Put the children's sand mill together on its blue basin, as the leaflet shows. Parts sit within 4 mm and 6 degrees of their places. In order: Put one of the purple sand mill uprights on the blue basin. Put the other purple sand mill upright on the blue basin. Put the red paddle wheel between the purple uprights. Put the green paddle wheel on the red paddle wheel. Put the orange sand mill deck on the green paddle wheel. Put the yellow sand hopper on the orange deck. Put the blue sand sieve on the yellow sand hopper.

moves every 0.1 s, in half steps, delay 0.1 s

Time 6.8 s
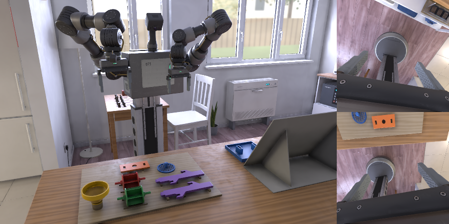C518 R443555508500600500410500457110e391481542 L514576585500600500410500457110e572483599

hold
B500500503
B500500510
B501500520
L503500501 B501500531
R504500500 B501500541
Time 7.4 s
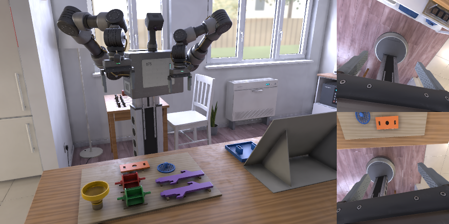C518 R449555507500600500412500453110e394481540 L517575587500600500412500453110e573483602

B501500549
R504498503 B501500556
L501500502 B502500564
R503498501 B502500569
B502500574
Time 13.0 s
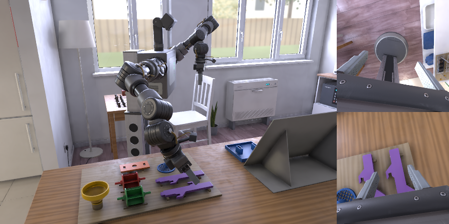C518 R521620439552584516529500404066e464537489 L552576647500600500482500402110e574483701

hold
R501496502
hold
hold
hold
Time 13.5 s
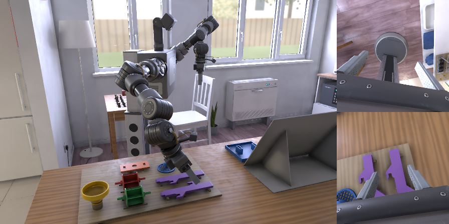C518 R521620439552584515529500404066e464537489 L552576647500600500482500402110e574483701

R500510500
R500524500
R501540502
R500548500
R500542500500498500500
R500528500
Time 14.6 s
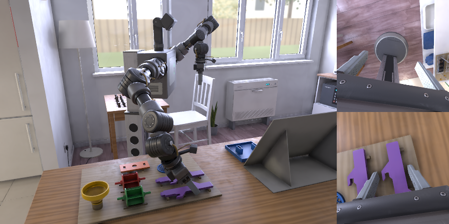C518 R522631439552584516529500404066e466544488 L552576647500600500482500402110e574483701

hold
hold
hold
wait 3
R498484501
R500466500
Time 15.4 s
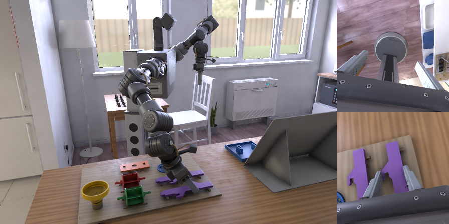C518 R522631439552584516529500404048e466544488 L552576647500600500482500402110e574483701

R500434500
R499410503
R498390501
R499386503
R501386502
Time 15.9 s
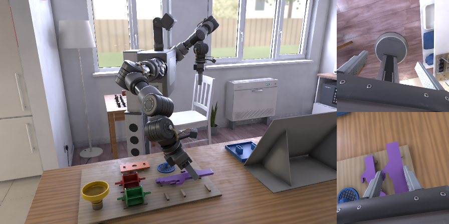C518 R521614439552584516529500404048e463534489 L552576646500600500482500402110e574483701

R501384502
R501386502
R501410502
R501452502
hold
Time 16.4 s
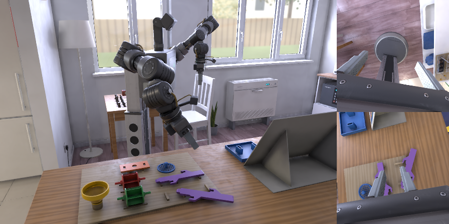C518 R522587439552584516529500404033e464517492 L552576647500600500482500402110e574483701

hold
R506510494492488498533
R512518493483476494500
R517524493471462489500
R516524491464452485500
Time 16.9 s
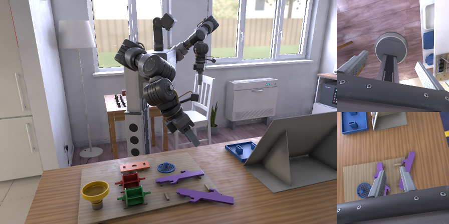C518 R523587438552584516536495407036e465517492 L552576646500600500482500402110e574483701

R515522490460446486500
R516522491459444484500
R516522491460446486500
R516520491458448487500
R514522492457448487500
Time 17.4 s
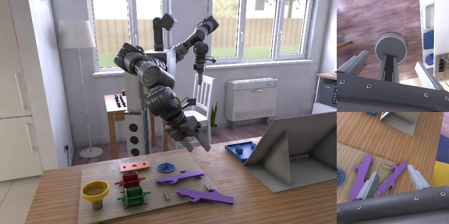C518 R527593436556582513569462439066e464520491 L552576647500600500482500402110e574483701

R514520492456448486500
R514520492457448487500
R515520490457448487500
R516522491457450489500
R516522491455450488500
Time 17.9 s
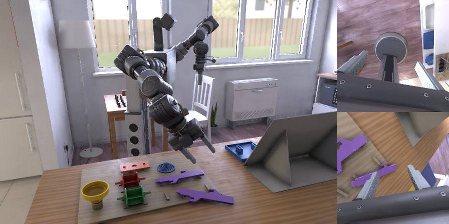C518 R530598434560580509580441492066e464522491 L552576647500600500482500402110e574483701

R514522492453450489500
R514522492453450489500
R512522493454450491500
R514522492454450491500
R514522492452450492500
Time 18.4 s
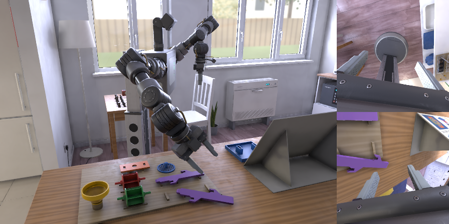C518 R534604432563577505566443549066e466525490 L552576647500600500482500402110e574483701

R512524493452450492500
R511524491452452492500
R512526493452454492500
R514536492458460494500
R512546493468468495500
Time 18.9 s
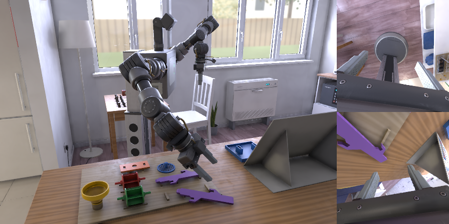C518 R537610430567574501533469589066e469530489 L552576647500600500482500402110e574483701

R508544493481482499500
R503536496493494499500
R502520499
hold
hold
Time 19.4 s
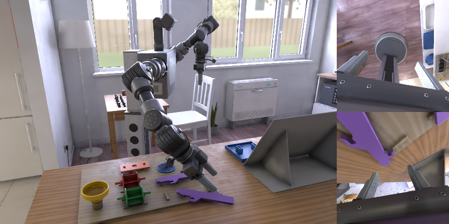C518 R539619429568573500518483597066e470539488 L552576646500600500482500402110e574483701

hold
hold
R499512498
R496522497
R496524497
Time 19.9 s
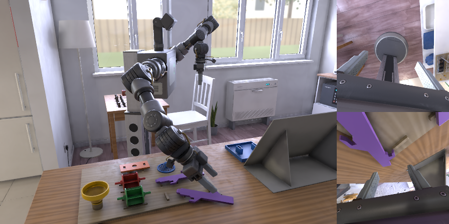C518 R539620428568573500519483597066e470539488 L552576647500600500482500402110e574483701

R499518498
R499516498
R500516500
R497516499
R492514493497504499500e491526500
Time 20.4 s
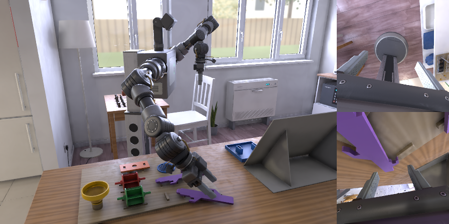C518 R538625428568573500519483597066e470545488 L552576647500600500482500402110e574483701

R492514490e493534504
R501516502500500500500e499540503
R507520508e509536500
R506518506
R501514502
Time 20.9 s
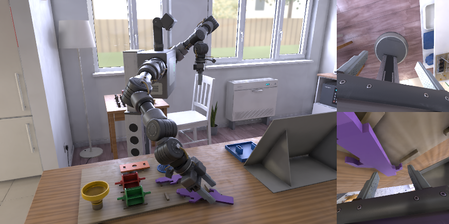C518 R538630428568573499519483597066e469553488 L552576646500600500482500402110e574483701

hold
R500498500
R500498500500500500467
hold
hold
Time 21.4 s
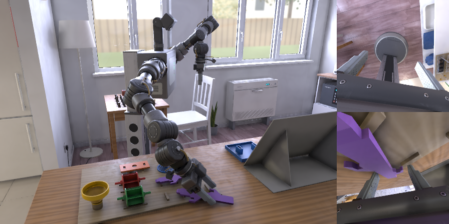C518 R538631428568573499519483597065e470555488 L552576647500600500482500402110e574483701

hold
hold
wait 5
R498500501
hold
hold
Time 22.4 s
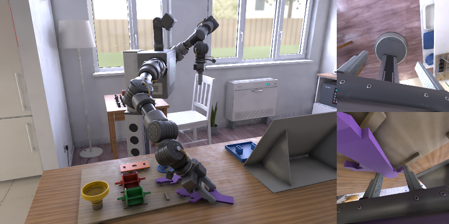C518 R538631428568573499519483597048e470555488 L552576647500600500482500402110e574483701

R497484499
R499470498e492466498
R502456499e495438498
R500454504
R500452504
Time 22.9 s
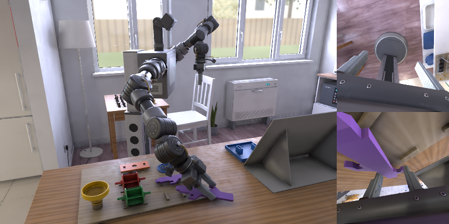C518 R538626427568573499520483597048e468549488 L552576646500600500482500402110e574483701

R501452502
R500442500
R500416500
R500392500
R499384503
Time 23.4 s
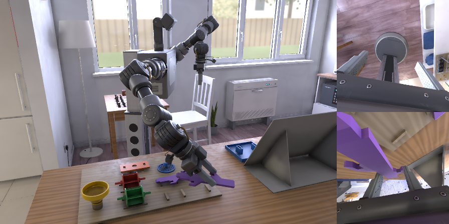C518 R538612427568573499520483597048e468534488 L552576646500600500482500402110e574483701

R499384503
R498386501
R499386498
R500384500
R501390502
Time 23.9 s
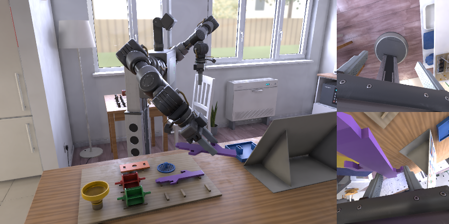C518 R538584428568573499520483597048e466515492 L552576646500600500482500402110e574483701

R501398502
R500416500
R500442500
R500470500
R500486500
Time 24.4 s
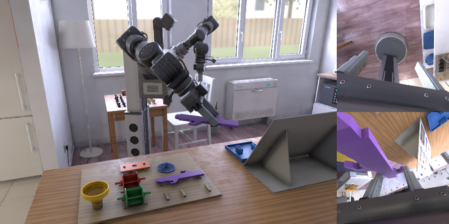C518 R538561428568573499520483597048e467505496 L552576647500600500482500402110e574483701

hold
hold
hold
B502500503
B509500514
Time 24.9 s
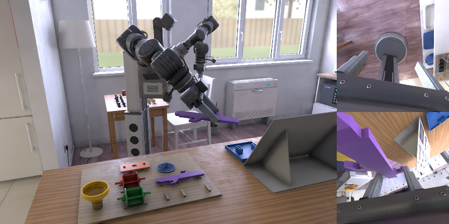C518 R538559428568573499519483597048e467504497 L552576647500600500483500402110e574483701

B519501530
R513502502 L508502502 B529501546
B536502557
R515500506 B540502564
L500500504 B543503568
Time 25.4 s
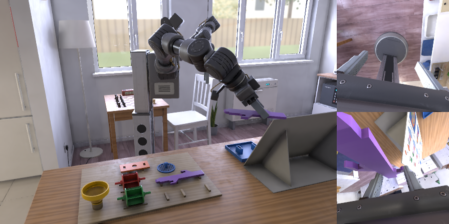C518 R585560439568573510504483598048e498504496 L565576657500600500498500400110e578483712

B542503566
B537502558
B530501546
R492498498 B521501533
B511500518
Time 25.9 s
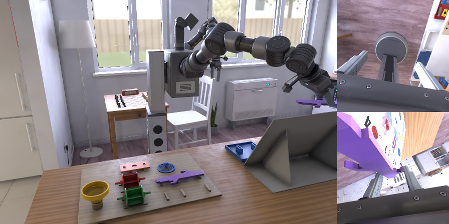C518 R648560467564574523483483597048e552504504 L582576676500600500519500402110e581483734

R488496495
R487496493 L493498495
hold
hold
hold
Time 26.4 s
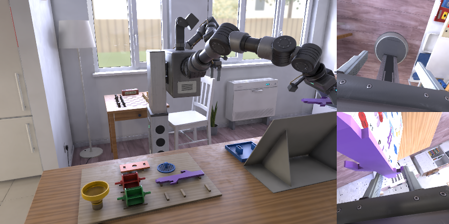C518 R650559468564573525482483597048e559504506 L581576677500600500521500402110e582483736

hold
R498498501
hold
hold
hold
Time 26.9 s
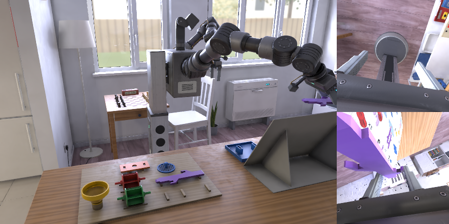C518 R651560469564573525482483597048e559504506 L582576677500600500521500402110e582483736

R490506510499500503500
R474514519497500506500
R450530534491498521500
R429542546485496538500
R416550555479494553500
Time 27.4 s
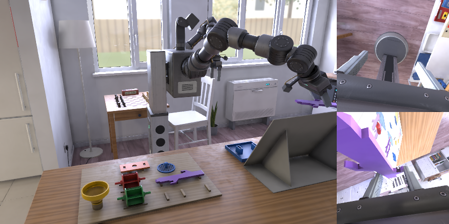C518 R645564473557579522482485597048e556499508 L582576677500600500521500402110e582483736

R412552560476492559500
R409554559476490564500
R407554558476492564500
R406552557479492564500
R407548556479492564500e591480582
